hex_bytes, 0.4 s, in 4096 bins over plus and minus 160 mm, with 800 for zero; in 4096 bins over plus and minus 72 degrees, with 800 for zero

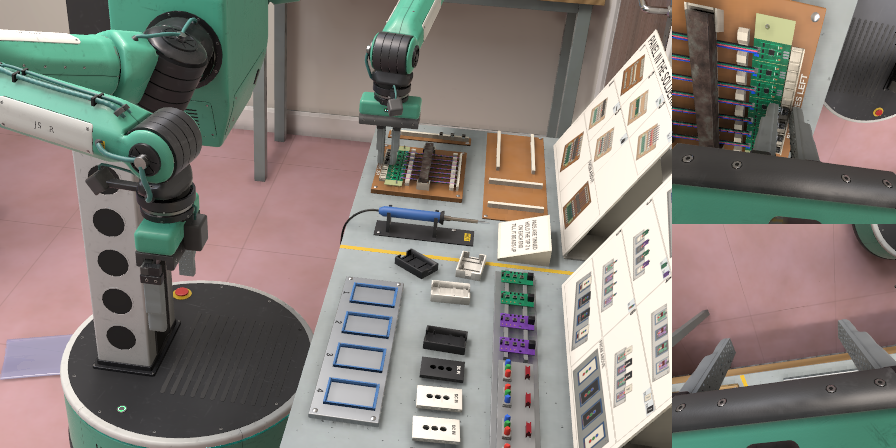R -183 693 961, 0 100 0, 16 0 99, 110. L 125 811 1588, 0 100 0, -99 0 17, 13. Base. Camera 1621, 2 52 85, 100 -3 0

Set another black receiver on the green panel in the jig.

8008008008008008000007FE800789800800800E21800800800
